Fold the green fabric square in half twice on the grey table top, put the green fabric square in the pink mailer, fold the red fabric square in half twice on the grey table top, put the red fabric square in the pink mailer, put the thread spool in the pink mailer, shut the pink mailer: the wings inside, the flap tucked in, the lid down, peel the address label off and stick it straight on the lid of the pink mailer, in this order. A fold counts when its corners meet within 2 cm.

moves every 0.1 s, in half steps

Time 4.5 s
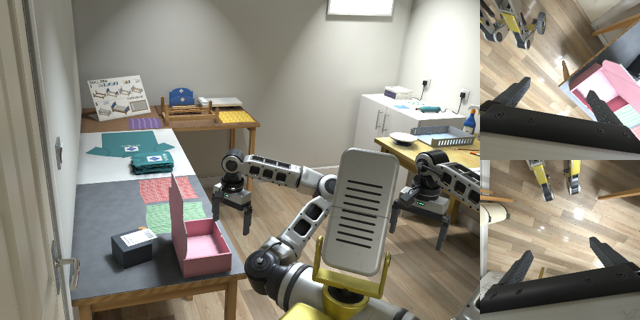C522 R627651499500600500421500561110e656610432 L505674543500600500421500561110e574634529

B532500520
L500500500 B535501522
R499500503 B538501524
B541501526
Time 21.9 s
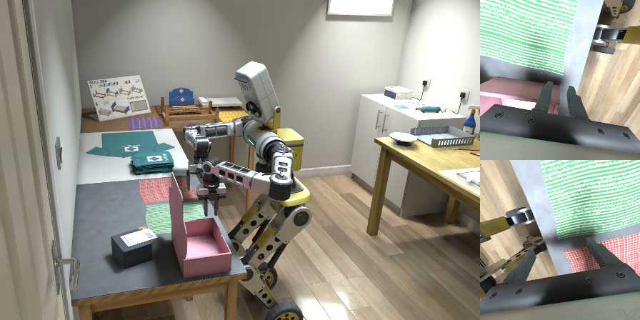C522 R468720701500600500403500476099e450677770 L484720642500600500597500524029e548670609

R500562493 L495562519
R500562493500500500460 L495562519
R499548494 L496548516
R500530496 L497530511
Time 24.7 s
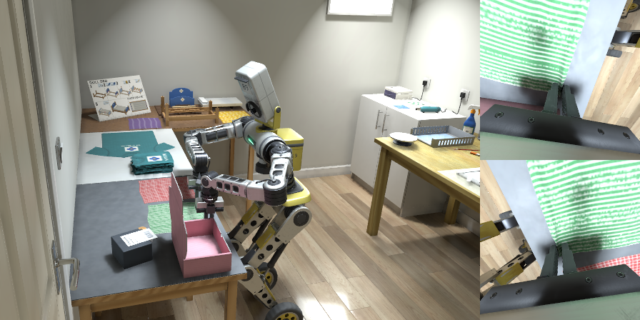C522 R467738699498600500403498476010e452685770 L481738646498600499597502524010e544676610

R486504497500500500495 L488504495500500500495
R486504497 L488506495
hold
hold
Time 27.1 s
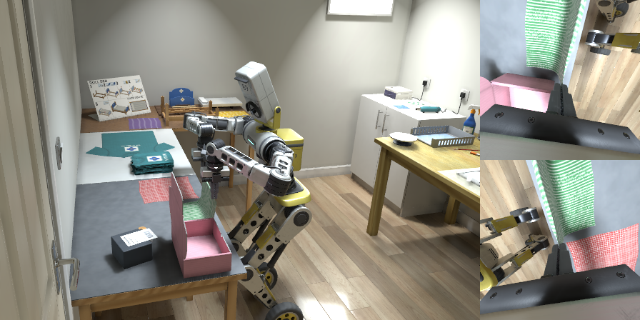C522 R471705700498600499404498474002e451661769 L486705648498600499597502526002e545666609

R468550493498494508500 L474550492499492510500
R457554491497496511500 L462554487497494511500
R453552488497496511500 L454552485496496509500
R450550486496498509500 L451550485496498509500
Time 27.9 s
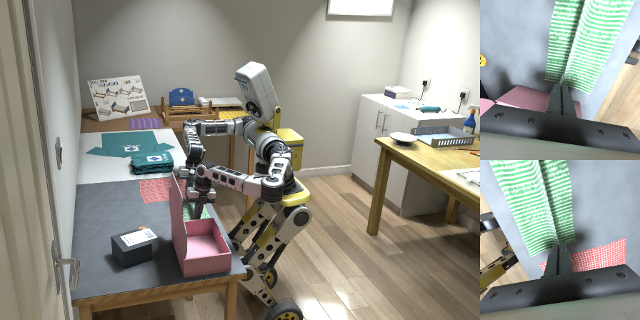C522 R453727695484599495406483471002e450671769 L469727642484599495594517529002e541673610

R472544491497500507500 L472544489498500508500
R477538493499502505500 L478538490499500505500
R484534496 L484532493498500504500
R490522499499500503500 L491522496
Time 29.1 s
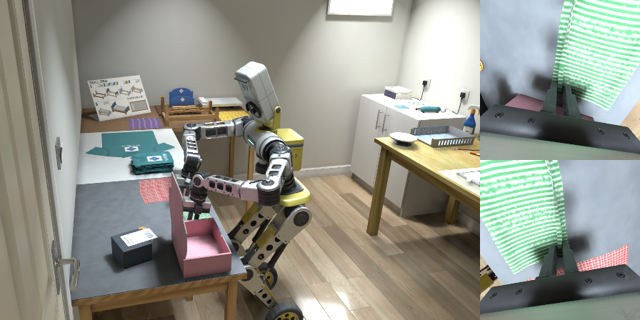C522 R448736694481598494406480471013e451675769 L463736640481598494593520529013e538677611

R481500495502500492505 L481500495501500495505
R479502492503500486500 L478502494505500488500e462492511
R480504493506500483500 L478504494506500483500e461494512
R486506497505500485500 L485506495505500485500
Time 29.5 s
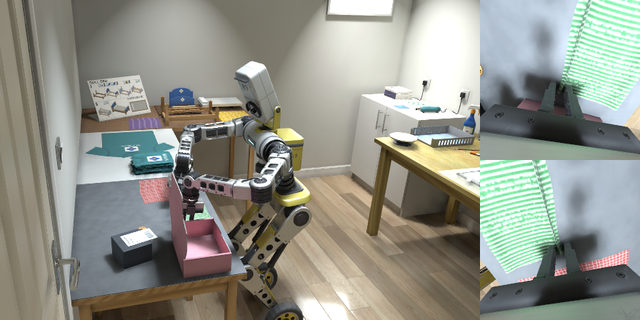C522 R443736692491600497405491471018e451676766 L459736639490599497595510530018e531676613

R493506497502500492500 L495506499504500491500
R499504498 L500504500
R500502500500500500497 L500502500499500498497
R498500501500500500497 L500500500499500498497
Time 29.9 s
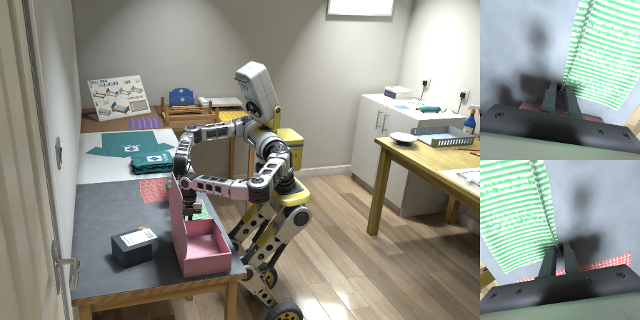C522 R443737692494600498405493471015e452677765 L458737639494600498595507530015e529676614

hold
R500500500
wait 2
R500492500 L500480500
R500482500 L500462500
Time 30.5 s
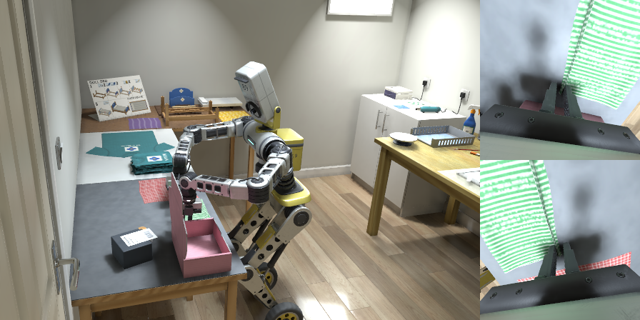C522 R443736692494600498405493471015e452677765 L458735639494600498595506530015e529676614

R504466502501494502500 L500452500
R508458505504486502500 L499456503
R518456508506470506500 L497472511500492500500
R530462512508452509504 L494488522500480500503
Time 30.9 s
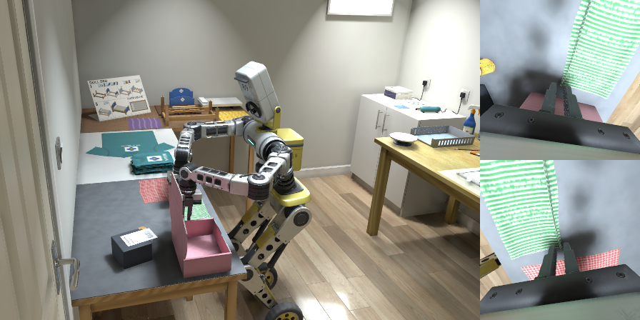C522 R445728693491600499409492459015e451672766 L458727640494600497594507532015e528673614

R543472518511436514500 L489492544501462497500
R550480521513424518504 L482490567502446496500
R552482520516418519500 L478488585501432495500
R553482519516418519505 L476486596501422495506
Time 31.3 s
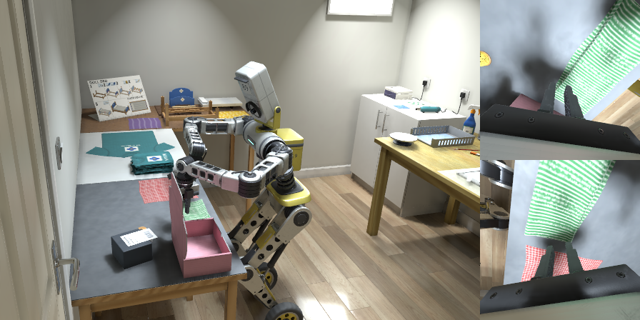C522 R455723697479598500445488417023e451666767 L455724653498600497576504565018e518673619

R555482518515418517500 L474484601501418495500
R553484519515418517504 L474484601501418495504e429486554
R550486517514426515500 L474484601501418495500e436486557
R543488514513436513504 L475484599501418495504
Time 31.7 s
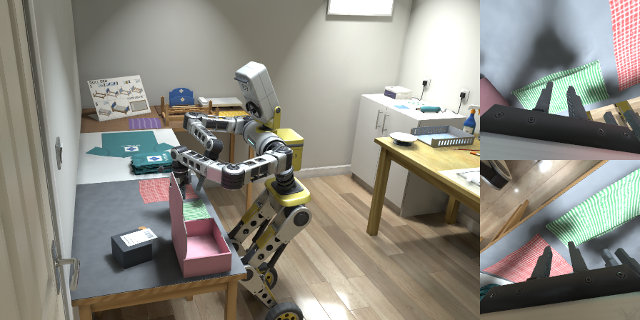C522 R467719701467594494504495400032e451660768 L449721675504600498524501597028e503671631

R530492508508456509500 L477486590500426496500
R519496505505474504500 L480488577501436497504
R508498502501488502500 L486492555502454499500
R503498501 L492496533502472499500
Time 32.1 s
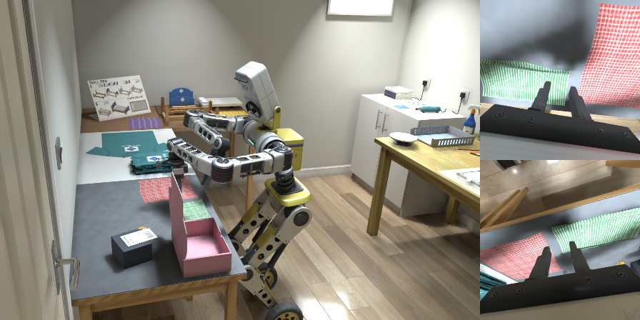C522 R471718703464593489528500404036e452658768 L445718692507600501477501597036e493670642

R500500500500500500500 L495498515
hold
L500500500500500500500
hold
R500502500 L503504501
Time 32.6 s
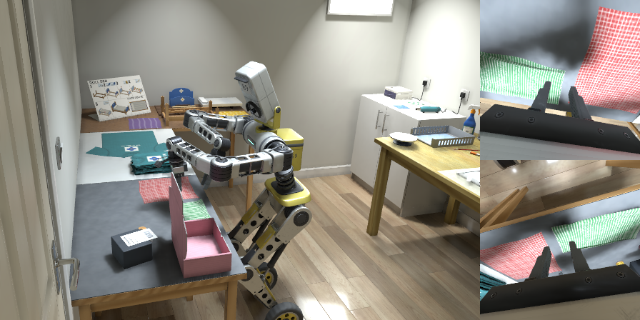C522 R471718703464593489528500404036e452658768 L444718694507600502472500596036e493670644

R496514500 L504516502
R491530501497500499500 L507532503497498499500
R486554499495498499500 L510554506495498499500
R484570500495498499500 L511570507495498499500
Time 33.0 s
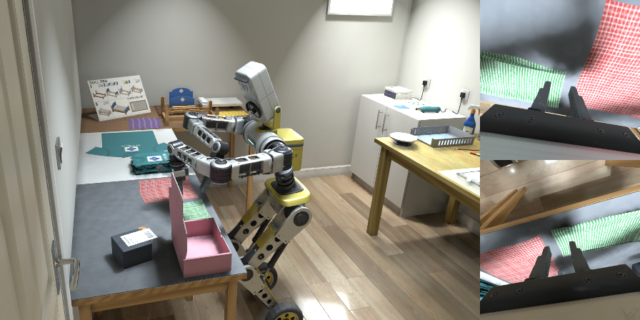C522 R470725702465593487529498404036e451662769 L446725695508600500471502596036e492673644

R485566502496498498500 L510568506
R491552501 L507554503497500499500
R497532499 L503534501
R500518500 L500520500
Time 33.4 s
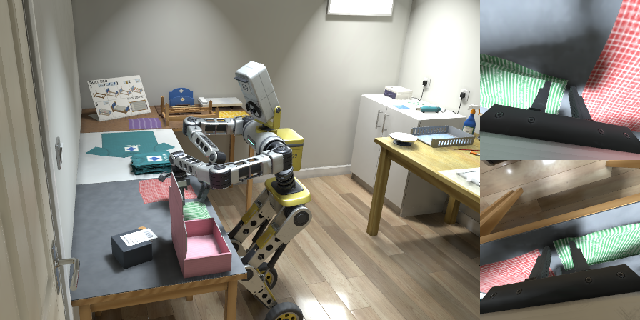C522 R467736703466593486529496404036e450668771 L447737696508600497471505595036e492678645

L500508500
R502502499500500500491 L502506499500500500491
R502504496 L502506496
R502504492500500500491 L504504491500500500491
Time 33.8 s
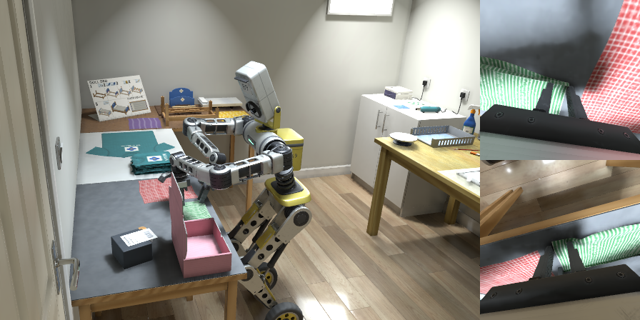C522 R468737703466593486529496404027e450669770 L447737696508600498471504596027e492679645

R505504488 L503506486
R503504489499500498491 L503506486499500498491
R504504491 L505506488
R504504491500500500495 L503506489499500498495
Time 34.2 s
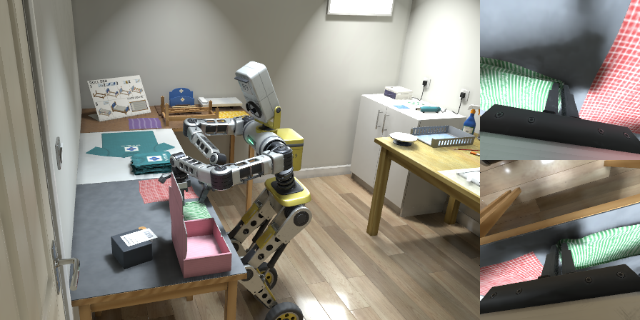C522 R468737700466593485529495405008e450669769 L448737694508600497471505596008e494679643

R505504488 L503506486
R504506491 L503506486
hold
hold
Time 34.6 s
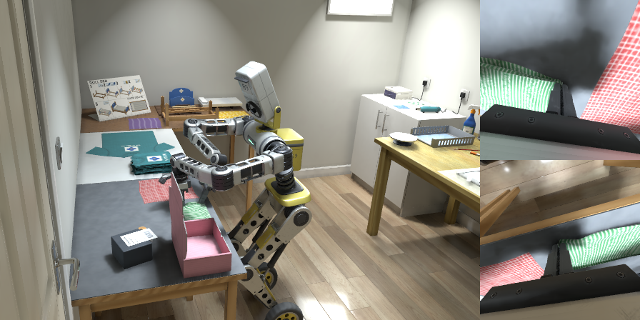C522 R469737698465592485529495405002e451669767 L449737692508600497471505595002e494678642

R502506499
hold
R502504499
R503498501502500499500 L501500497502500499500
R501490502503500498500 L500490500503500501500
R500474504504500500500 L498470504505500501500
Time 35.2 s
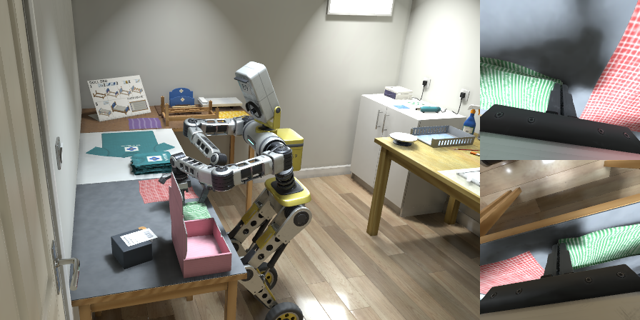C522 R469735699466593486529497404002e451669766 L449736692508600499471503596002e495678641

R498456508505500501500 L497452507505500501500
R495444512505500501500 L495440512504500502500
R494438517 L494436517
R492432521 L493430520
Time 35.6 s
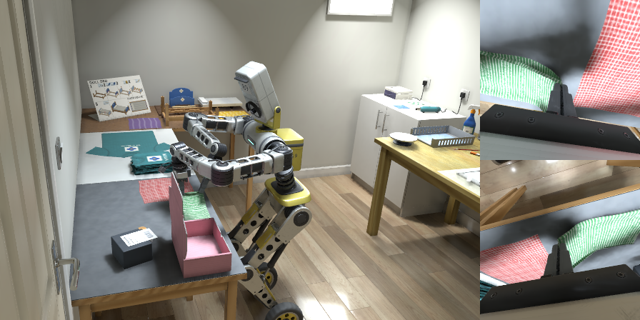C522 R468722702465593489529499404002e451662769 L448723695507600501471501596002e494673641

R492430521 L493430523
R493430520 L493432523
R495436519 L493438520
R495454515 L497452514
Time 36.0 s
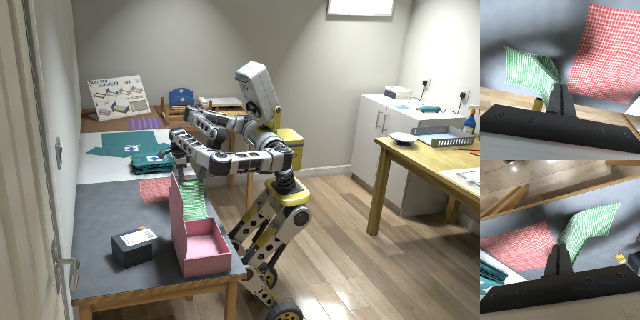C522 R467709706465593489529499404002e451654775 L446710699507600501471501596002e491665646

R496472509 L498470508
R498486504 L498486504
L499496503502500499500
hold
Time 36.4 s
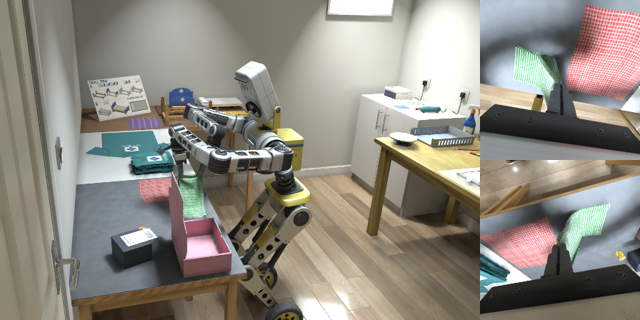C522 R466705707465593489529500404002e451652777 L446706700507600502471501596002e491663647

hold
R503506489 L500504493
R505510476500502500500 L503510482500502500500
R509518457500506500500 L506520466500504500500
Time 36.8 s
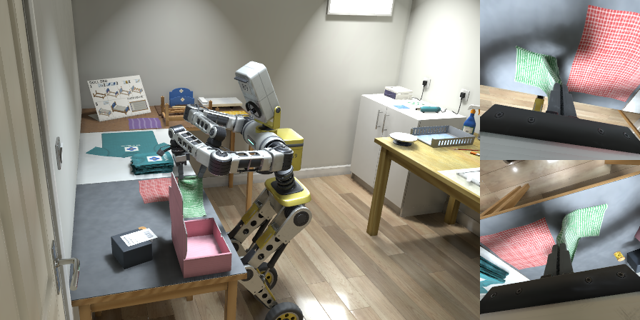C522 R467707703465593489528500404002e451652774 L446707698507600502472500596002e491664646

R512526442500508500500 L508526455500506500500
R514532434500506500500 L511532447500506500500
R516534433500506500500 L511536444500506500500
R516542437 L512542446500506500500
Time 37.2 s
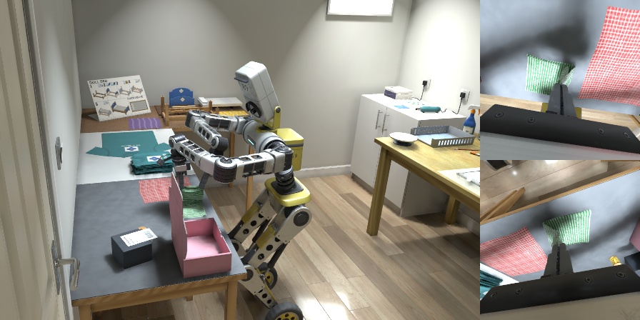C522 R470714689464593492523500403002e455656759 L449714686507600502476500597002e497668638

R515548442 L511548447
R511552447498500501500 L512552449
R511552452 L512552453
R510552459 L510550459
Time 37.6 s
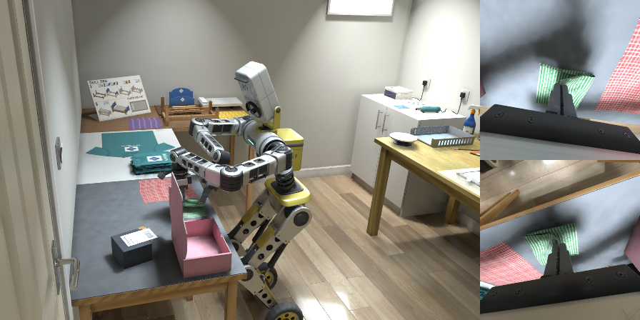C522 R472725678464593492523500403002e461662748 L451726675507600501477500597002e503673630

R509548464 L508548463
R507540473 L506542471
R507534480 L505536481
R503522486 L503524489
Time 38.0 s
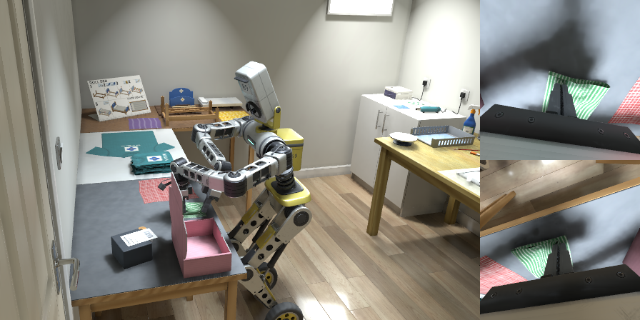C522 R474734672464593492523500403002e464667742 L453734670507600501477500597002e507678627

R501514495 L502514492
hold
R500500500500500500513 L500502500500500500513
R500498500 L498498501
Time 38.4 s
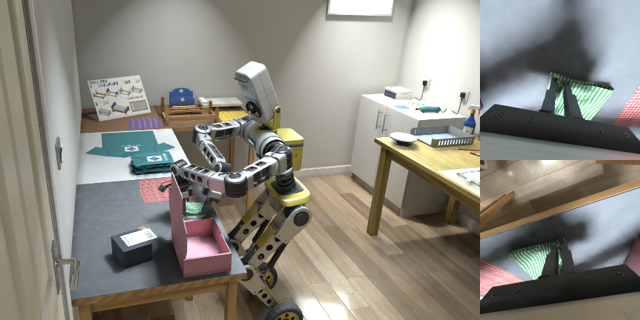C522 R474735672464593492523500403015e465668741 L453735669507600501477500597015e508678627

hold
R501498497 L502498499
R501500495 L502500496
R501498490 L503500486
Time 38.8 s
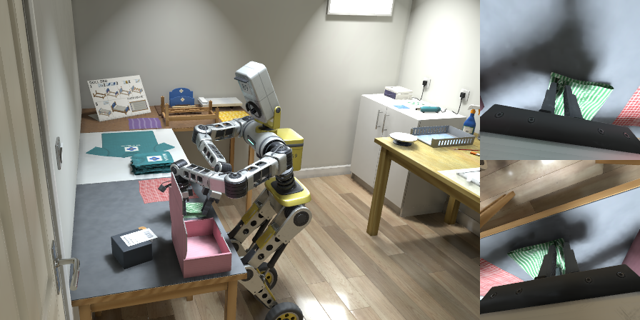C522 R474735671464593492523500403015e465668740 L453735669507600501477500597015e508678626

R502496485500500500506 L504500479500500500506
R506494483 L507502473
R504494484500500500495 L507504473500500500496
R501496490 L505506481
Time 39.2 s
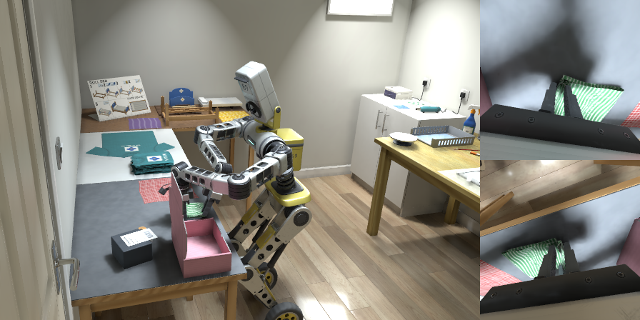C522 R475733668464593492523500403016e468668738 L454736663507600502477500597016e511678624

R501500497 L502506492
hold
hold
hold
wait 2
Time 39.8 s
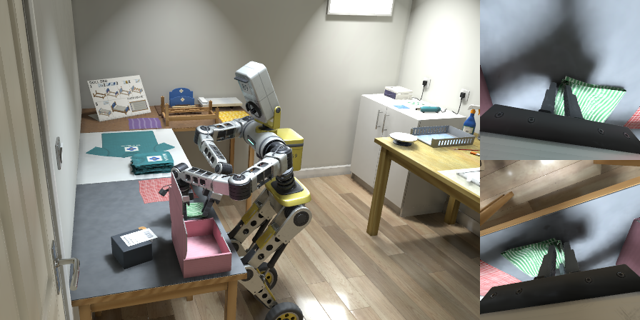C522 R475733668464593492523500403016e468668738 L454736662507600501477500597016e512678623

R500492500 L498482501
R499482503500502500500 L498464501
R495472519499508498500 L498454501
R489468539498514497500 L501460502
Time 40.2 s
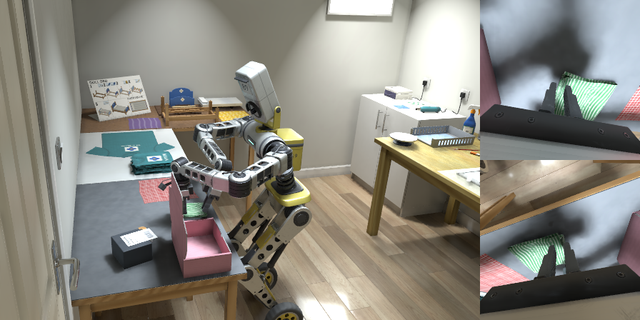C522 R474729670464593493519499402016e467666739 L454729663507600501477500597016e511676623

R479468566496526493500 L501474502
R472474591495536491503
R467480608494542490500 L501494509499500503500
R464484616495546487500 L503490521499500505500
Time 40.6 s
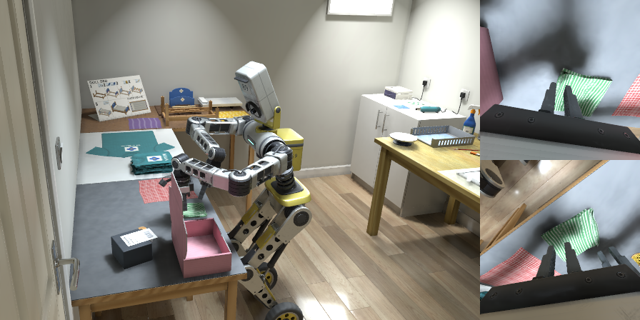C522 R468724691469595497492494401019e456663755 L454726664506600501477500597016e511674623

R466484618495548487500 L504478542497500511500
R467486620495548487500 L506468561496500516507
R465486621495548487500 L508458577495500519500e480476514
R465486621496548489504e486510625 L509454585494500522506e473468521
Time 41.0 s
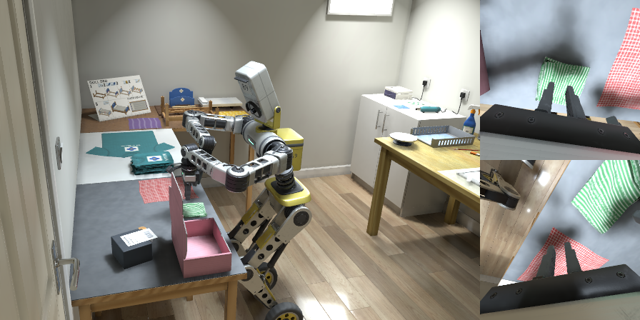C522 R460720717478598502457492410021e449662780 L456718678493600498477500597029e509671625

R466486618496548489500e497510628 L510456580494500522500e471472529
R466486618495548487500 L510464568496500516507
R466486618495548487500 L505474548498500513500
R466486618495548487503 L501484530500500507500
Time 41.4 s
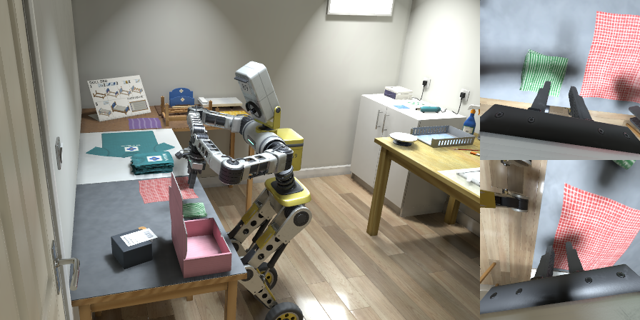C522 R453717743488599503427493432026e451664809 L458711691481598495477500597036e503666631

R466486615496546486500 L501492513499500503500
R468486614496546489500
R469488604496542489500
R473490588497536490504
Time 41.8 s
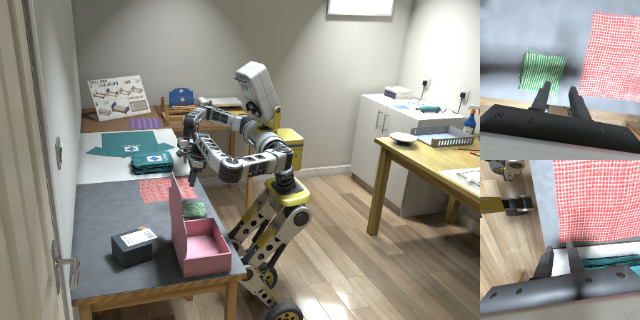C522 R446714766498600501409498459030e463666834 L458710692480598495477501597036e502665632

R481492562499526494500
R489494537500516496500
R494498517
hold
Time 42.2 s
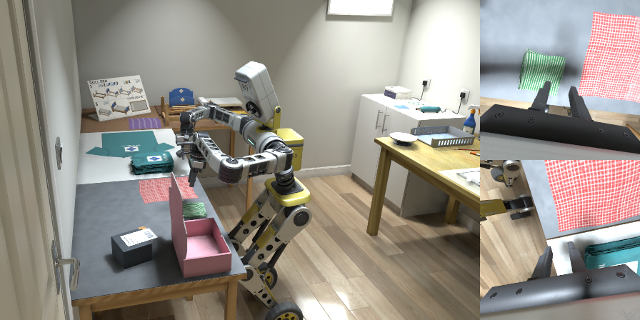C522 R444713774501600500405501469030e469667841 L458711692480598495477501597036e502666632

hold
hold
L500512500
L500530500
L499554498497502499500
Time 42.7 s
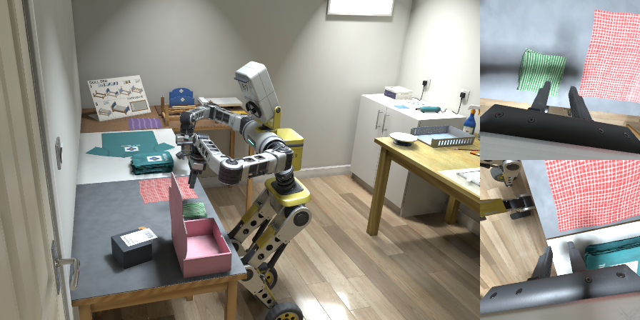C522 R444713774501600500405501469030e469667841 L458714692480598495477501597036e502667632

L498574497495502499500
L498580497
L499576498496500500500
L499562498
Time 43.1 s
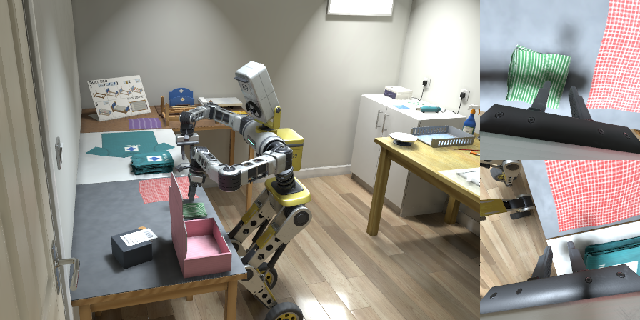C522 R444713773501600500405501469030e469667841 L457730692481598491478504597036e501675632

L500546500
L500530500
L500516500
L500506500
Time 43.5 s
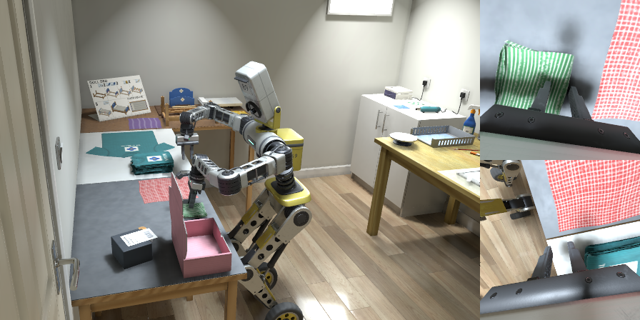C522 R444713773501600500405501469030e469667841 L457737691480598491478505597036e501679633

L502506499500500500491
L502506496
L503506493501502497490
L503506489
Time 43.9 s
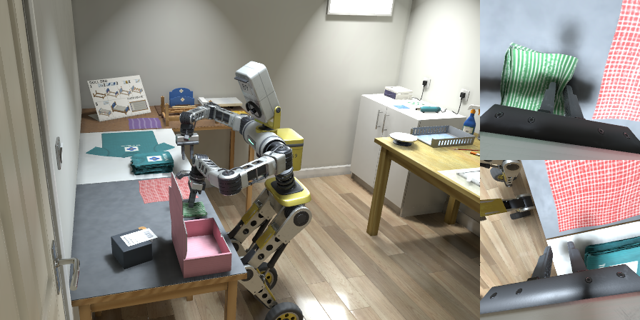C522 R444713774501600500405501469030e469667841 L457737691480598490478505597018e502678632

L503506489500500500491
L505506488
L505508488502500499495
L503508486
